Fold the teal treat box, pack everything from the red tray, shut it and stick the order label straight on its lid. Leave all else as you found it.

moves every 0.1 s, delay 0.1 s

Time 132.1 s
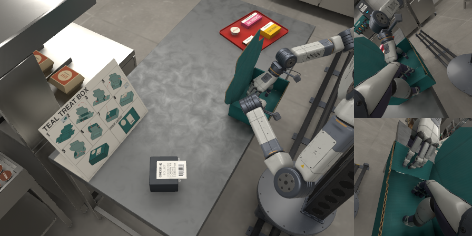C554 R602786489499600500415499448068t515505624i521588625m504588625r488588622l473591609e699732530 L590774451501600500449500414047t519465625i526401626m504405628r487412623l472405607e597727355

Rm500498501
hold
hold
L499505502499500500500
L497511503499501500500
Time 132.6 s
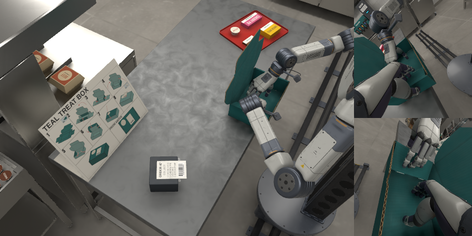C554 R602786489499600500415499448068t515505624i521588625m504588625r488588622l473591609e699732530 L590774452501600500449500414047t519466625i526398626m504409629r488416623l472405607e597727355

L497514503
L498515502t498496498m500504500r499497498
L500515502t497494497r499495498
L500516502t497495497m500504500r499494498
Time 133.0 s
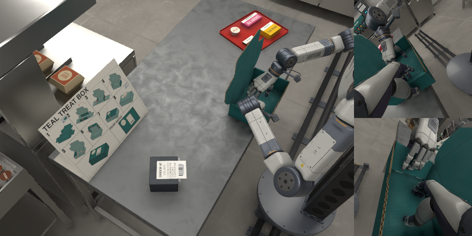C554 R602786489499600500415499448068t515505624i521588625m504588625r488588622l473591609e699732530 L589778452501600499448500415046t519466625i526398626m504412629r488418622l472405607e597728356

Rt500502500m501497500 L500515501500500500500t498491497m500505500r499497500
Rt500502500 L500514501t499487495r500501501
Rt500502501 L500509501t500483494r501503501
Rm501497501
